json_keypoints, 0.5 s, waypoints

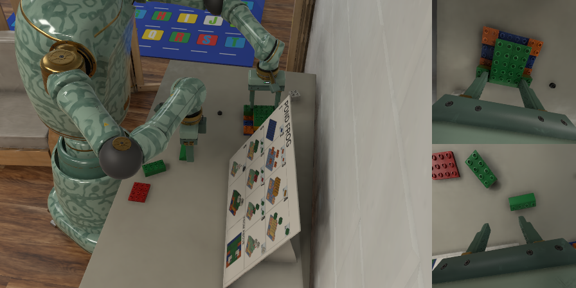R 416 -199 812, 0 -1 -100, -12 99 -1, 62. L 607 51 796, 0 0 -100, -99 -11 0, 67. Base. Camera 633 -1115 1790, -11 69 -71, 99 16 0
{"right": {"points": [416.2, -198.3, 932.5, 420.8, -239.6, 812.7, 411.3, -158.5, 812.2]}, "left": {"points": [606.5, 50.9, 915.8, 563.3, 46.1, 795.7, 650.1, 56.1, 795.9]}, "base": [0.0, 0.0, 0.000]}

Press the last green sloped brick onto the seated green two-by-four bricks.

{"right": {"points": [399.9, -168.5, 928.5, 405.6, -208.7, 808.4, 396.1, -127.5, 808.6]}, "left": {"points": [583.8, 59.9, 941.7, 540.2, 53.9, 821.8, 627.1, 63.9, 821.6]}, "base": [-0.5, 0.8, 0.000]}
